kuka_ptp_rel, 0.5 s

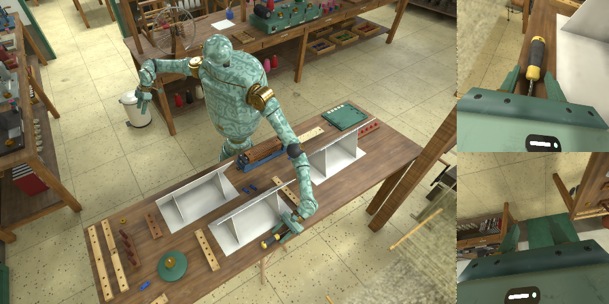R joints 84 66 -59 127 114 -123 110, 460 -314 343, 45 -9 -89, 22 98 1, 58. L joints 5 50 14 43 -82 64 -110, 417 646 18, 79 -21 -57, -26 -97 0, 50. Torso joints 349. Base. Camera 943 910 1279, -45 -49 -74, -69 72 -6

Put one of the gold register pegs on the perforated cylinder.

R: PTP_REL {A1 -0.03, A2 -0.01, A3 0.01, A4 -0.04, A5 -0.03, A6 0.02, A7 -0.05}
L: PTP_REL {A1 -11.17, A2 4.31, A3 6.03, A4 12.13, A5 1.88, A6 -1.74, A7 9.18}
